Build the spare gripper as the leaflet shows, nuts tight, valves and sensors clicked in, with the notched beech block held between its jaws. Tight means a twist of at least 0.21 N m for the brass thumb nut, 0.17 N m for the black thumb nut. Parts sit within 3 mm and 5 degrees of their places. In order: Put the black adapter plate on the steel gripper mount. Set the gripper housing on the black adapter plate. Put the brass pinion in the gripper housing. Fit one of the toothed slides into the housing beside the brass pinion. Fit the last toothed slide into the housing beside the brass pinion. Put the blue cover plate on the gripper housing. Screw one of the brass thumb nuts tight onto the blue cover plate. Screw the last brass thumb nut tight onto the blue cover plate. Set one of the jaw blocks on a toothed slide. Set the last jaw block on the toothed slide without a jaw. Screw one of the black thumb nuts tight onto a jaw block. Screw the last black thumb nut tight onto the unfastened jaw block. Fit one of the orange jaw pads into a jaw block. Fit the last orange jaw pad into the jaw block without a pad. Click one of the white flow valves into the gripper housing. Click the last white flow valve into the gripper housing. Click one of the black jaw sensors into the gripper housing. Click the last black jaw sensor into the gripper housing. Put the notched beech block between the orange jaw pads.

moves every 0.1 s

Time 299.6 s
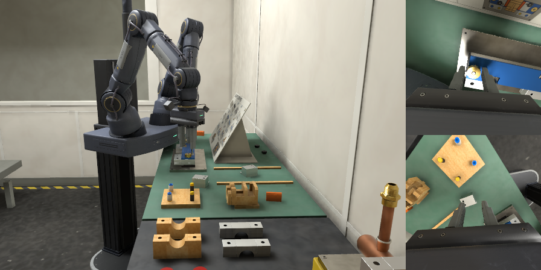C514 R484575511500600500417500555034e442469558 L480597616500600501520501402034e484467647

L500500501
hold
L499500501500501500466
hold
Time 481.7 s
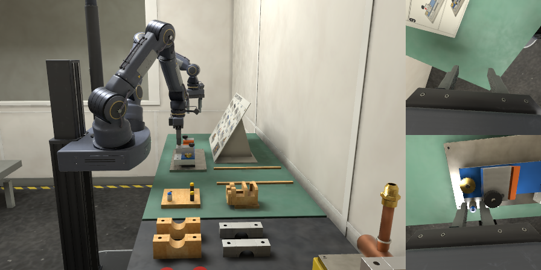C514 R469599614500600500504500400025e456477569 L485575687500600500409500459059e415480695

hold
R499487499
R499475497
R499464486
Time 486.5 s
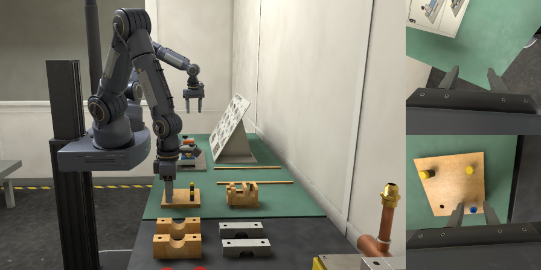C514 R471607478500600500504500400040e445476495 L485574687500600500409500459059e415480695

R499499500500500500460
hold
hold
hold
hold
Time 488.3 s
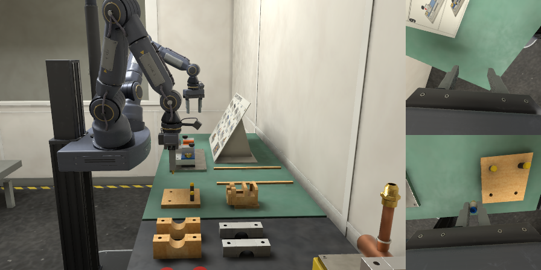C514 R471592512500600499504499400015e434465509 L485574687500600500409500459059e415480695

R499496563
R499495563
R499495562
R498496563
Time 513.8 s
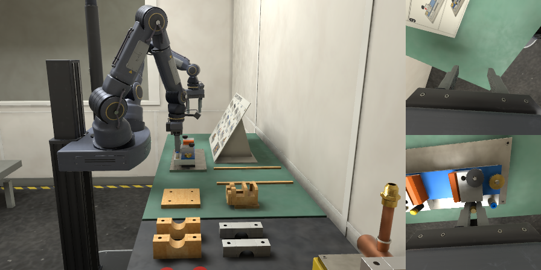C514 R470596573500600500503500400012e452468543 L485575687500600500409500459059e415480695

hold
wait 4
R499501499
hold
R500501500
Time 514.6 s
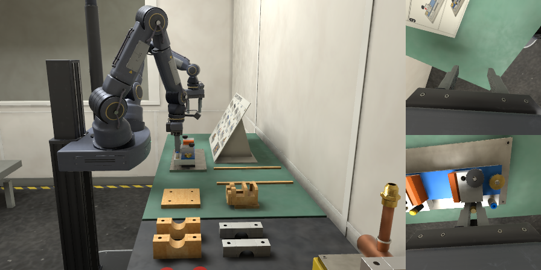C514 R470597573500600500503500400012e452468543 L485575687500600500409500459059e415480695

R499501500
hold
R498501500
hold
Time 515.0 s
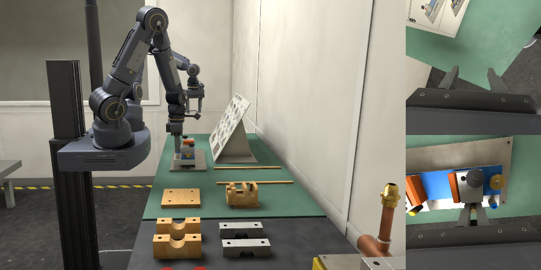C514 R470597573500600500503500400012e452468544 L485575687500600500409500459059e415480695

R498501499
hold
R499501498
R499500498500500500500
R499500499
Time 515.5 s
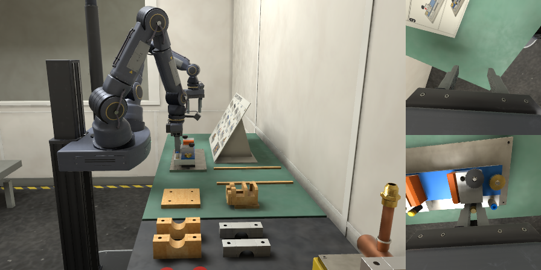C514 R470598573500600500503500400012e453468544 L485575687500600500409500459059e415480695

R499500500
hold
hold
hold
R499501499
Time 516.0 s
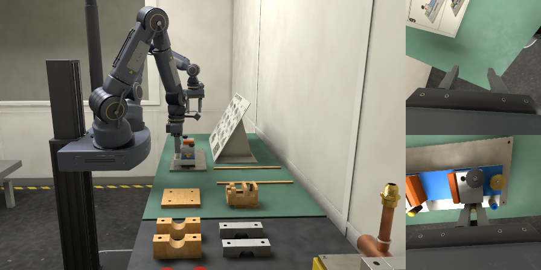C514 R470598573500600500503500400012e453468544 L485575687500600500409500459059e415480695

R499503499
R499504499
R499504499
hold
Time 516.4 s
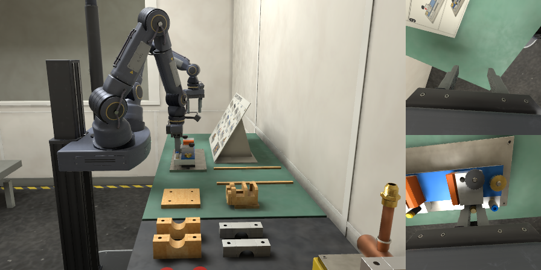C514 R471599573500600500503500400012e453469545 L485575687500600500409500459059e415480695

R499499499
hold
hold
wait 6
R498499499500500500514
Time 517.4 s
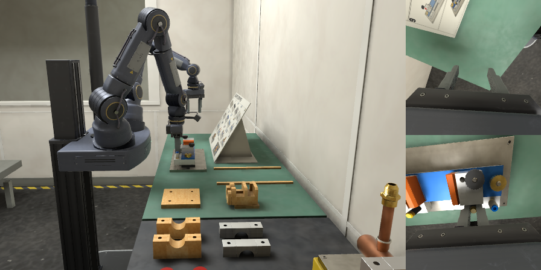C514 R471599573500600500503500400012e453469545 L485575687500600500409500459059e415480695

R498499499500500500510
hold
hold
hold
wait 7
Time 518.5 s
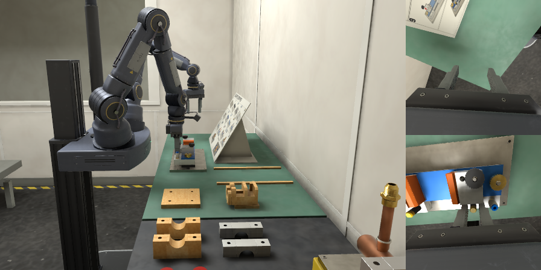C514 R470599573500600500503500400022e453469545 L485575687500600500409500459059e415480695

R499488498
R500475497
R504466491
R510467483
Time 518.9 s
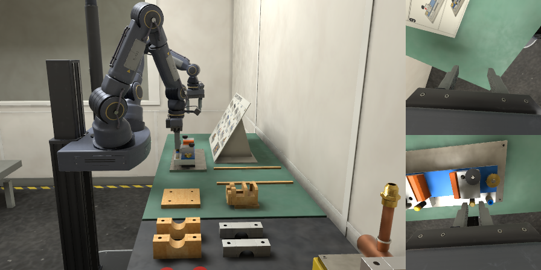C514 R471590572500600500503500400022e447465538 L485575687500600500409500459059e415480695

R520478467
R529490454
R534497445500500500500
R535499443
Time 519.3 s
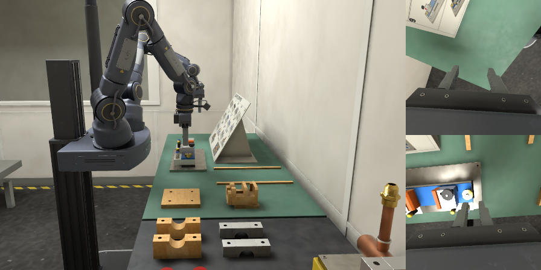C514 R482584555500600500503500400022e444465524 L485575687500600500409500459059e415480695

R535500442
R535501443
R535501443
R536501442500500500540
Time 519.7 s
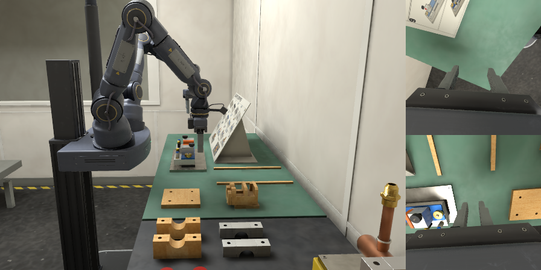C514 R497585532500600501503501400022e447468515 L485575687500600500409500459059e415480695

R535501443500500500540
R536500443499500500540
R535500443499500499540
R534500445500500499540
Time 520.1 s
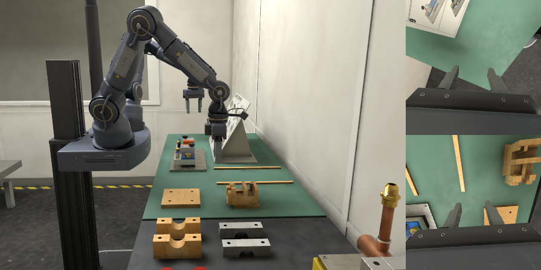C514 R510585511500600500504501400048e453474508 L485574687500600500409500459059e415480695

R534500445
R533501447
R528501455
R523501462
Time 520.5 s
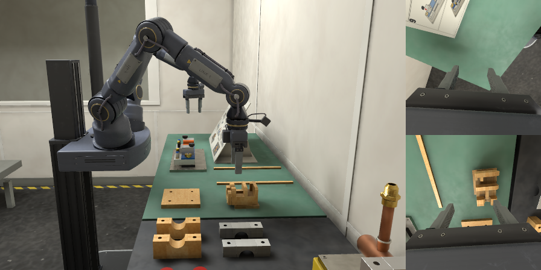C514 R524586489500600501504501400081e461484501 L485574687500600500409500459059e415480695

R516504475
R509508486
R503506495
R500502498
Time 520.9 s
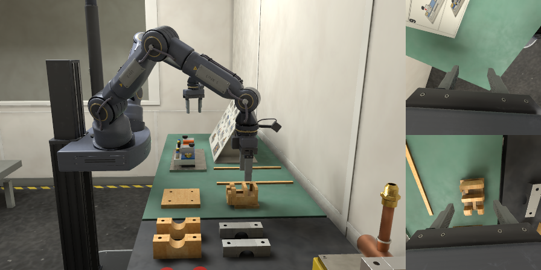C514 R530588480500600501504501400081e465489498 L485574687500600500409500459059e415480695

hold
hold
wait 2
R500499501
hold
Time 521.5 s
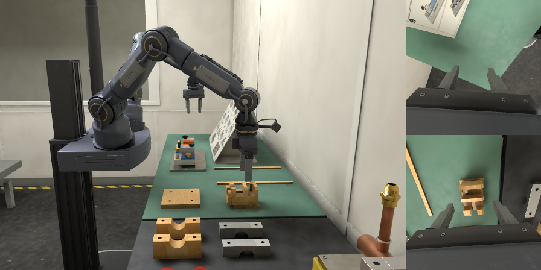C514 R530588480500600501503501400081e465489498 L485574687500600500409500459059e415480695

R499499501
hold
hold
hold
R499508500
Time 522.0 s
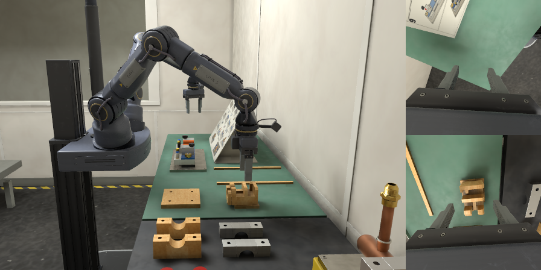C514 R530588480500600501503501400081e465489499 L485574687500600500409500459059e415480695

R499517501
R498524501
R498524500
R499520500
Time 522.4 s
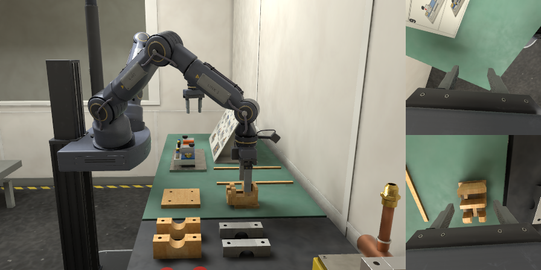C514 R530598480500600501503501400081e468493498 L485574687500600500409500459059e415480695

R499514500
R499507500
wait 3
R499499500500500500460
R499499500500500500460
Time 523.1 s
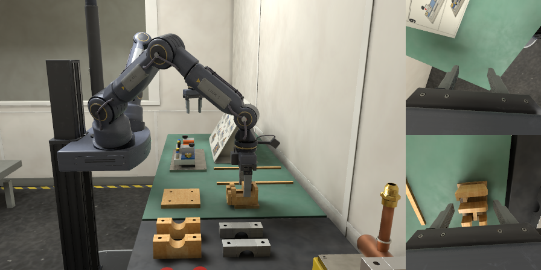C514 R530601480500600501503501400081e469495497 L485574687500600500409500459059e415480695

R499499500500500500460
hold
R499499500500500500460
R499499500500500500490
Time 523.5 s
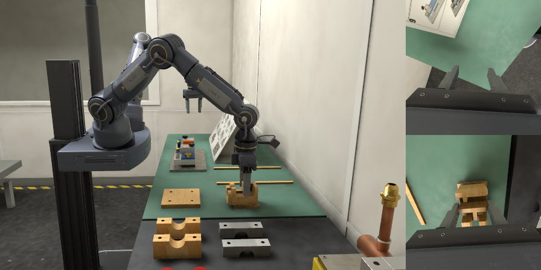C514 R530601480500600501503501400056e469495497 L485574687500600500409500459059e415480695

R499499500500500500490
R499499500500500500490
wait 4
R499488500
R500474500
R500456500
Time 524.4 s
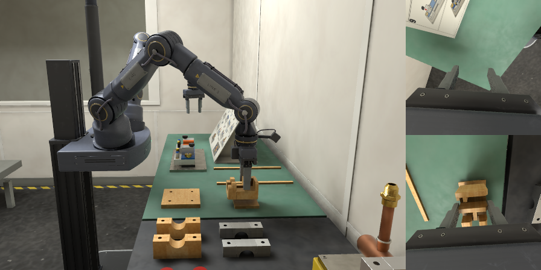C514 R530594480500600501503501400056e468492498 L485574687500600500409500459059e415480695

R499446502
R495442510
R490447522
R483464538
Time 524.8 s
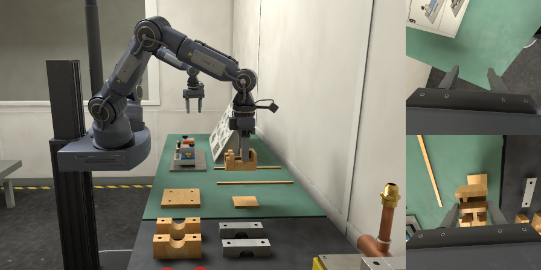C514 R527572486500600501503501400056e459482502 L485574687500600500409500459059e415480695

R477482552
R473496559
R473499561
R473500560
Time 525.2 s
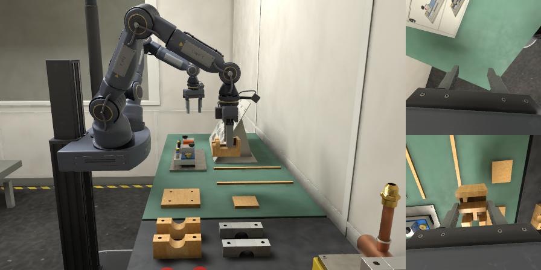C514 R517570510500600500503500400056e450472509 L485574687500600500409500459059e415480695

R473501561
R474501560
R474500559500500501500
R473500560
